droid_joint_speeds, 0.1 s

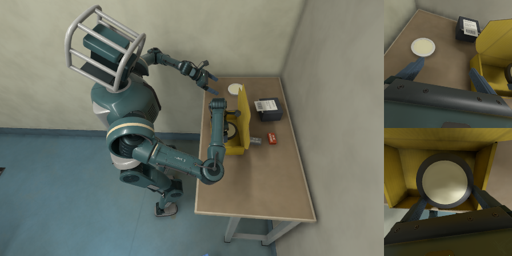R joints 69 30 -72 106 -112 100 68, 442 -91 93, 10 0 -99, 5 -100 1, 109. L joints 42 60 -50 130 31 -65 -128, 493 198 145, 77 -20 -61, -25 -97 1, 110. Torso joints 415. Base. Camera 225 -693 965, 7 60 -79, 98 -20 -7

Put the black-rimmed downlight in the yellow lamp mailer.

[-0.21, -0.02, -0.16, -0.13, -0.25, -0.26, -0.07, 0.07, 0.00, 0.00, 0.00, 0.00, 0.00, 0.00, 0.00, 0.00, 0.000, 0.000, 0.000, 0.00]
